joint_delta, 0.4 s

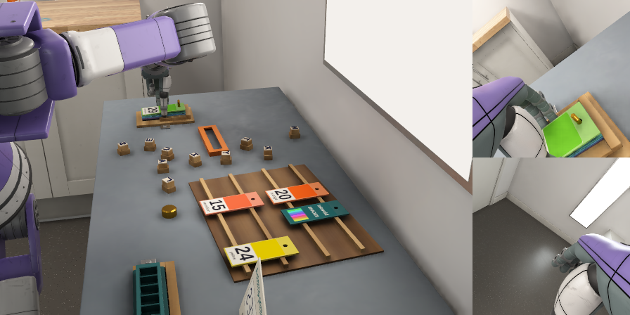R joints 154 26 -78 132 -86 100 -74, 355 -9 281, 0 0 -100, 100 0 0, 96, tips 15 -12 123, 21 106 124, 4 106 125, -13 107 122. L joints 116 116 112 82 -80 -38 -26, -461 425 31, 0 -2 -100, 100 -1 0, 46, tips 16 -15 125, 24 -77 126, 6 -77 125, -10 -42 58. Torso joints 356. Base. Camera 904 380 532, -89 15 -43, 18 98 -3

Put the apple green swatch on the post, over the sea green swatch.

L493496497505498492502506t500503500i500497500m500497500r500501500 B500500500
